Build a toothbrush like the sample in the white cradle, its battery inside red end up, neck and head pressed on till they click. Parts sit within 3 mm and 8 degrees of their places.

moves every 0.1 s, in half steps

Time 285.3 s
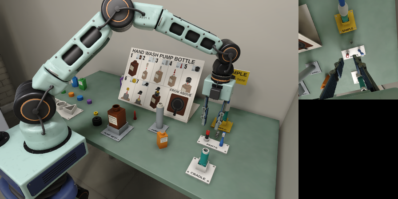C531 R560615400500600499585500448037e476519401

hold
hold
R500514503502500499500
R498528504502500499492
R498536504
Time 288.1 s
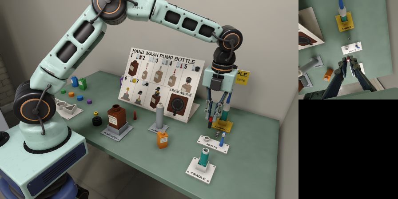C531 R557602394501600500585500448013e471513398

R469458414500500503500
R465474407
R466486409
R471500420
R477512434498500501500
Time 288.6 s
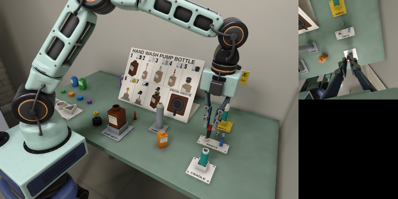C531 R548596371500600501585501448013e465505388

R487522462
R496526485498500501500
R499518498
R500508500
hold
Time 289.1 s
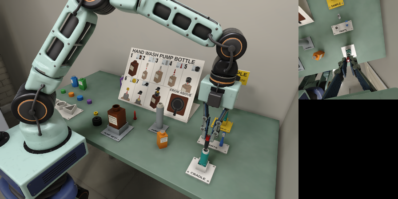C531 R546600365499600500585501448013e466505386

hold
R502506499
R500512497502500499500
R500514497
R500510500
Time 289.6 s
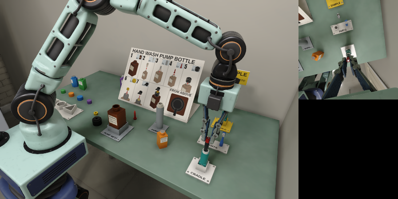C531 R547602365499600501585501448013e466506386

R500510500
R500510500
hold
hold
hold
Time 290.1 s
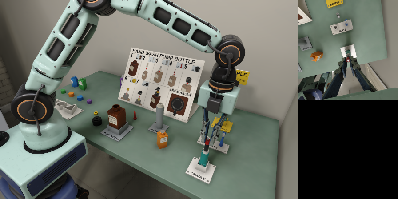C531 R547604365500600501585501448013e467506386

R500514500
R500530500
R500536500
R500530500499500498515
R500518500
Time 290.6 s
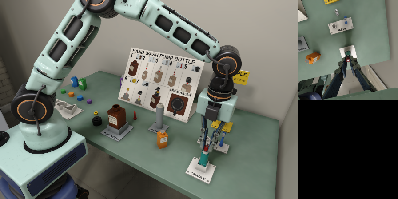C531 R547611365500600500585500448017e469507386

Re501504507
hold
hold
hold
hold
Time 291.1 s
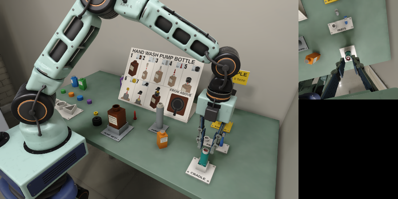C531 R547612365500600500585500448028e469508387

hold
hold
R498478501
R495454504500500500512
R481434518502500499500
R467430535
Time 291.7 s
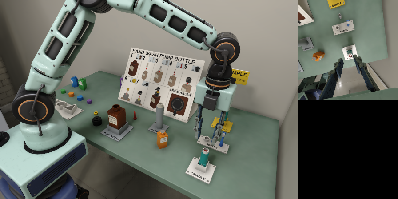C531 R544601368501600501585500448040e464504387

R446446554503500500500
R433468570503500500500
R426488576503500500500
R424496578503500500500
R424500578503500500500
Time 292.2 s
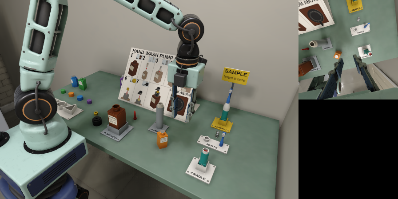C531 R525595387502600503585500448040e444494388

R424500578503500500500
R424500578503500500500
R426500576504500499500
R424500578
R426500576503500500500
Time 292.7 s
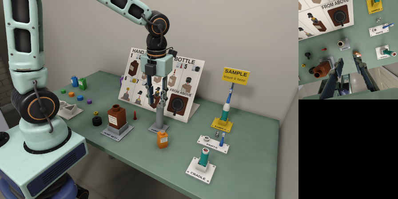C531 R504595408504600505585500448040e427488382

R424500578503500500500
R426500576504500499500
R424500578
R426500576503500500500
R426500576503500500500
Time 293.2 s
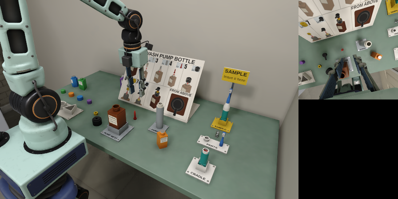C531 R484595430505600508585499447040e418487376

R426500576504500499500
R424500578
R424500578504498499500
R428500577
R431500580503500500500
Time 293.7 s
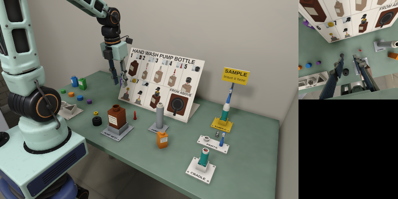C531 R463595451507599510585499448040e416487377

R435502584504500499500
R440500591
R448500594504500499500
R455502599504500499500
R464502602504500499500
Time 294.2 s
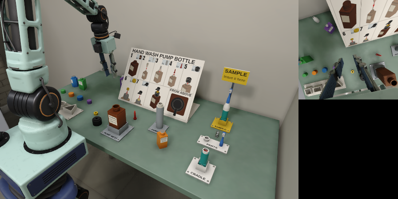C531 R448595477509599513585499448040e418489390

R474500604504500499500
R485500605506500498500
R492500607
R499500607504498499500e505532581
R508502610506500498500
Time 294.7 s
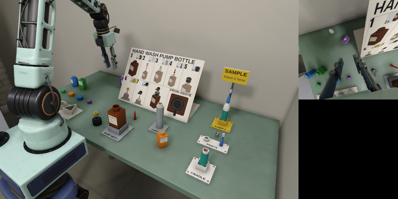C531 R446595506510598515585499448040e421496412

R513502608506500498500
R518500607
R519500608506500498500
R518504607
R515514604506498498500
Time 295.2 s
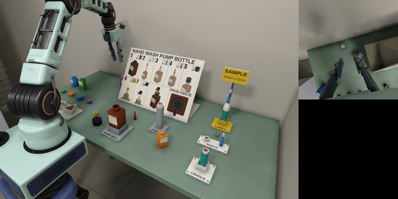C531 R450596535512598518585500447040e424513435

R517530600
R514552577
R509568552504500499500
R504562527
R502544509503500497500
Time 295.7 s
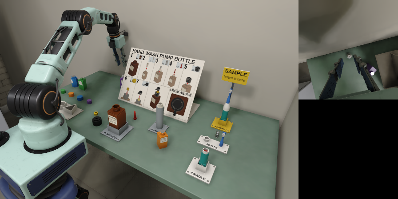C531 R452610550512597520585500448040e427533451

R500522500
R500506500
hold
hold
R503518500
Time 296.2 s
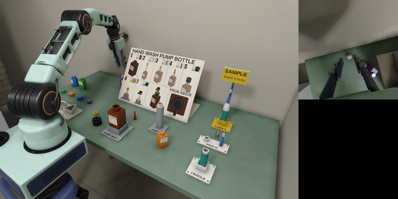C531 R452612550513597520585500448040e427533451

R503540500503500500500
R503560500
R503566500
R503566500
R500558500
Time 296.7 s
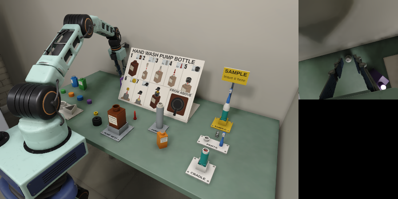C531 R453629551513597521585500448040e427537453

R500542500
R500530500
R500514500
hold
R500500500
R500500500500500500460
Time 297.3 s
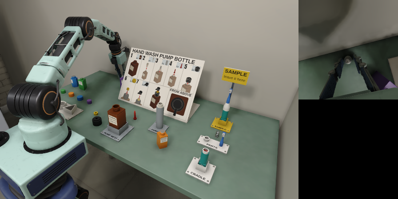C531 R453634551513597521585500448040e427539454

hold
hold
hold
hold
hold
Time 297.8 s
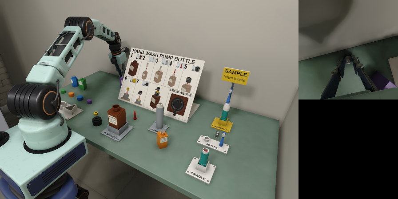C531 R453634551513597521585500448026e427539454

hold
hold
R500478500
R499452498
R499422493
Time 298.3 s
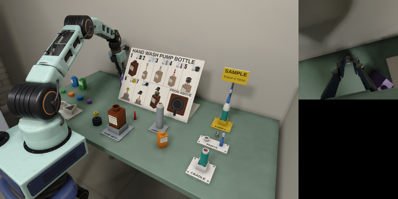C531 R453629551513597522585500448026e427537453

R496408483
R493408459
R490422434
R486448411
R483474397
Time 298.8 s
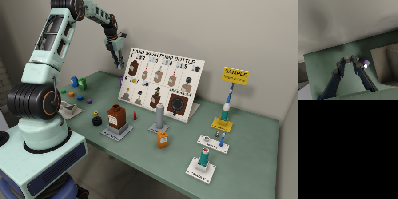C531 R451608537513597522585501448026e425516439

R482490393
R484494392
R485496391
R487498389
R491498391
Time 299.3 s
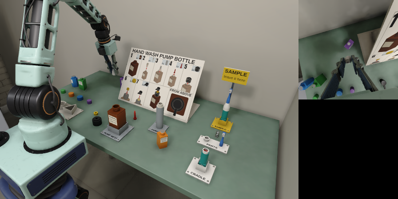C531 R446606507513597523586501448026e420498416

R498496390
R507496391
R514496391
R525496394
R533496395
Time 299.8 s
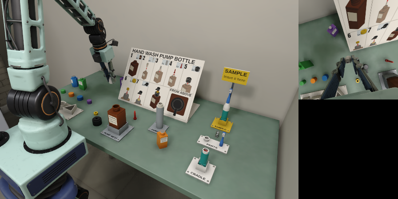C531 R449605477513597522586501448026e418489392

R543496400
R551498404
R559498408
R564496414
R571496419
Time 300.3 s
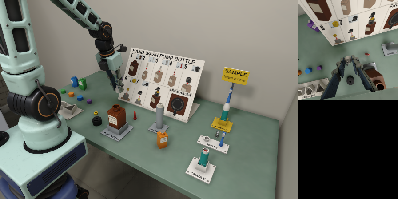C531 R463605451512597522586501448026e415487376

R575496421
R576496422
R577498421
R577498421
R579496420
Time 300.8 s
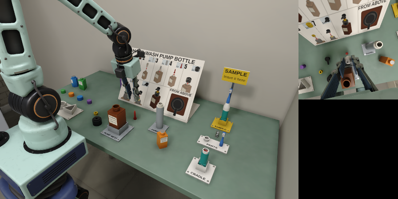C531 R483604429512597522586501448026e416487372

R577496421
R576498422
R576498422
R576496422
R577496421
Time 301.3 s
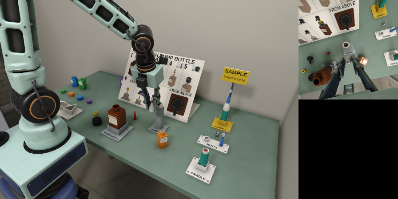C531 R504603408512597521586501448026e424487378

R577498421
R576498422
R575498421
R576498419
R576498422
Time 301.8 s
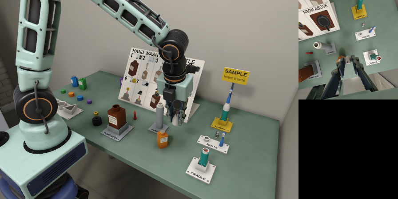C531 R525602386512597521586501448026e441492385

R576498422e576534510
R576500422
R567510430
R556520442
R535528464
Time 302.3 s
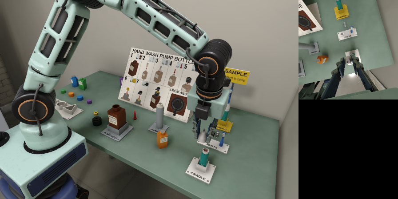C531 R544604366512597521586501448026e462502385

R516530485
R502520499
hold
hold
hold
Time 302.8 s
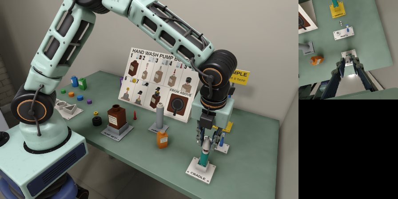C531 R546608364513597521586500448026e465504384

R500508500
R500514500
R500516500
R500510500
R500508500
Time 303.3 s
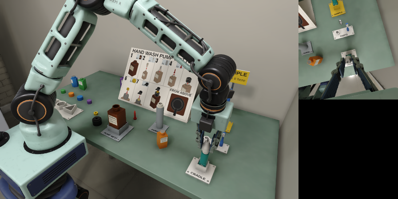C531 R546611364513597521586500448026e466505384

R500508500
R500506500
hold
hold
R500512500
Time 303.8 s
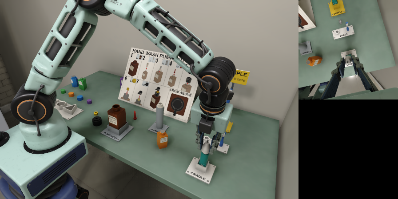C531 R546612364513597521586500448026e466505384

R500524500
R500530500
R500536500
R498538501
hold
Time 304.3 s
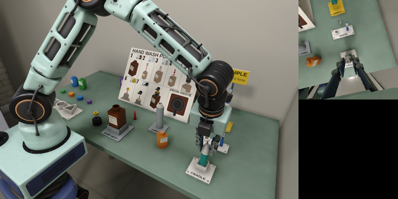C531 R546614364514597522585499448026e467506383

hold
hold
R500522500
R500508500
R500498500
R497488500
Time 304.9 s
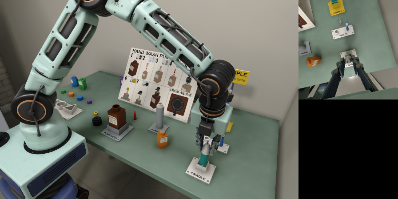C531 R546614364513597521586500448026e467506383

R497488500
R500492500
hold
hold
R500506500e505504509
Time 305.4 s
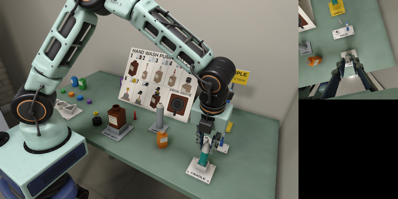C531 R546612364513597521586500448026e466505384

R500510500500500500516
R500508500
hold
hold
hold
hold
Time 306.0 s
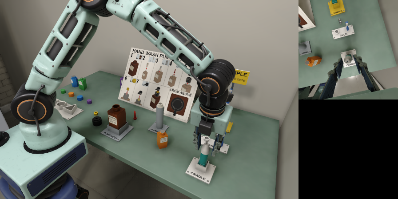C531 R546613364513597521586500448042e467506385

R500478500
R500454500
R500436500
R503432503498500501496
R514446517497500503500
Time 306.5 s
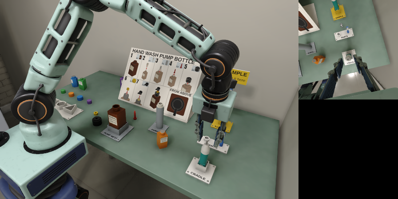C531 R546601364513597520586500448040e462502384

R531468531493500504500
R550498552489500506500
R564516569486500509500
R569528575485500510500
R570534572485502510500e565578548
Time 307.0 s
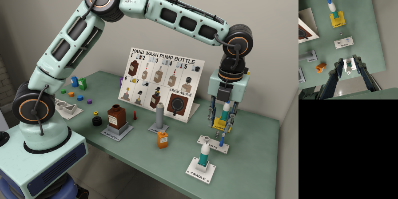C531 R560600379506599510585500448038e472512393

R567540569486502509500e565586542
R558544561488500507500
R539542541493500504500
R521534519497500500500
R508518506
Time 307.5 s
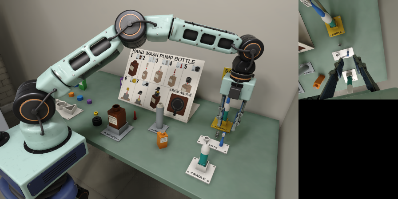C531 R572610392500600500585500447038e486531400

hold
hold
hold
R498516501500500500488
R497534503
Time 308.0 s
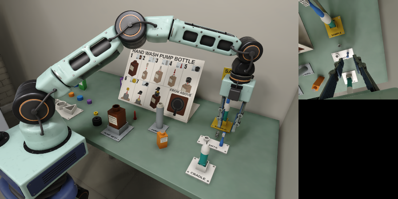C531 R572612392500600500585500447037e486531400

R498548501
R500554500
R500552500
R500544500
R500534500
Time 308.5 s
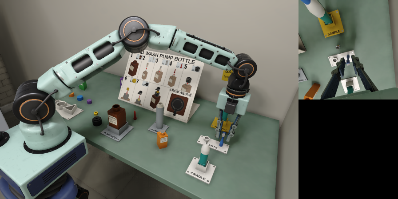C531 R572626393500600500585500447026e487535402

R500522500
R500512500
hold
hold
R500498500500500500474
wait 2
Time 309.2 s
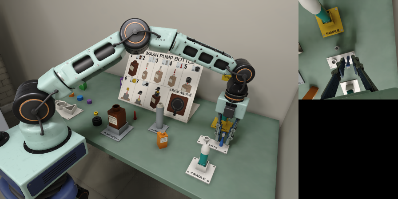C531 R572629393500600500585500447026e488536402

hold
hold
hold
hold
hold
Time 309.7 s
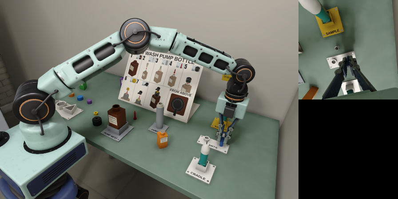C531 R572629393500600500585500447009e488536402

hold
hold
hold
hold
R500478500
R499452498
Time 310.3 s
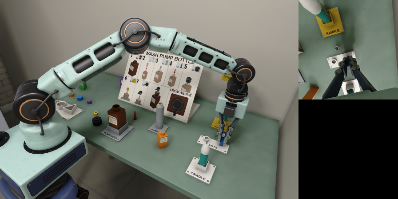C531 R572627393500600500585500447009e488535402

R496424495e483472498
R490406490e478464495
R477402478e473452489
R464406462e465444485
R451424447
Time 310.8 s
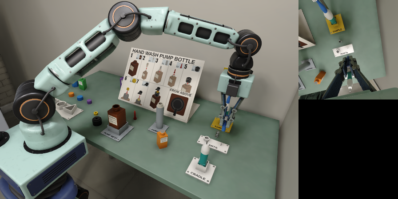C531 R567603388501600500585499447009e480523399

R440440436
R433450428500498503500
R432460429
R440476436
R453492448
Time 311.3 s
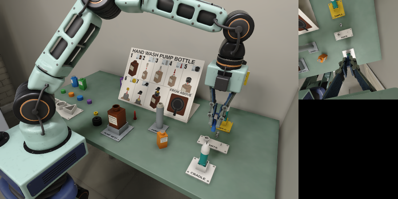C531 R550591370500600501586500448009e467507393

R472512469
R489524486
R497518497
hold
hold
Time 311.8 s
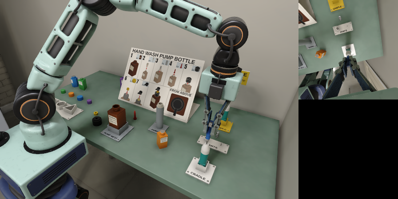C531 R546594365499600500586501448009e465506392

hold
R501508502
R501514502e506508508
R502514499e506506508
R500510500
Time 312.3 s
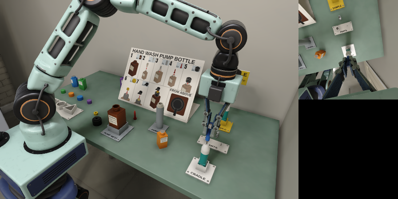C531 R546596365499600500586501448009e466507393

R500508500
R500508500
R500506500
hold
hold
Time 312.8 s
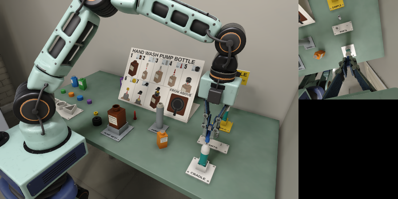C531 R546598365500600500586500448009e466507393

R500514500
R500526500
R500534500
R500536500
R498536501
